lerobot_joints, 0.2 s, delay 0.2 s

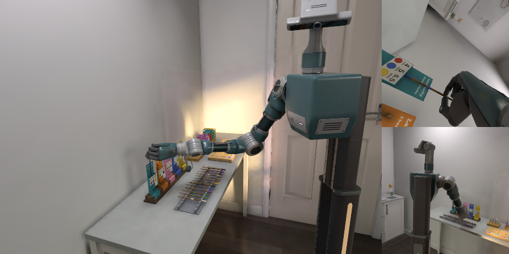R joints 19 24 -23 92 -21 -10 -36, 702 -174 234, 92 -40 0, 39 91 9, 0, tips 17 36 106, 19 53 108, 7 44 70, -10 40 62, -21 39 56. Torso joints 792. Base. Camera 523 851 625, -3 -96 -26, -100 4 -5
{"j1.pos": 19.0, "j2.pos": 24.5, "j3.pos": -22.7, "j4.pos": 91.6, "j5.pos": -20.9, "j6.pos": -10.4, "j7.pos": -36.3, "grip.pos": 0, "thumb_x.pos": 17.5, "thumb_y.pos": 36.1, "thumb_z.pos": 106.0, "index_x.pos": 18.9, "index_y.pos": 52.6, "index_z.pos": 108.2, "middle_x.pos": 6.7, "middle_y.pos": 43.6, "middle_z.pos": 70.3, "ring_x.pos": -9.5, "ring_y.pos": 40.4, "ring_z.pos": 62.1, "little_x.pos": -21.4, "little_y.pos": 39.3, "little_z.pos": 56.4, "t1.pos": 792.2, "forward.pos": 0.0, "left.pos": 0.0, "turn_left.pos": 0.0}

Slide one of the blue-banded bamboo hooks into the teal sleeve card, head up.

{"j1.pos": 17.3, "j2.pos": 21.5, "j3.pos": -20.3, "j4.pos": 88.0, "j5.pos": -23.4, "j6.pos": -6.1, "j7.pos": -37.2, "grip.pos": 1, "thumb_x.pos": 17.6, "thumb_y.pos": 37.1, "thumb_z.pos": 105.6, "index_x.pos": 19.5, "index_y.pos": 51.6, "index_z.pos": 107.6, "middle_x.pos": 6.6, "middle_y.pos": 43.6, "middle_z.pos": 70.7, "ring_x.pos": -9.6, "ring_y.pos": 40.5, "ring_z.pos": 62.3, "little_x.pos": -21.1, "little_y.pos": 39.3, "little_z.pos": 57.1, "t1.pos": 792.2, "forward.pos": 0.1, "left.pos": 0.2, "turn_left.pos": 0.0}
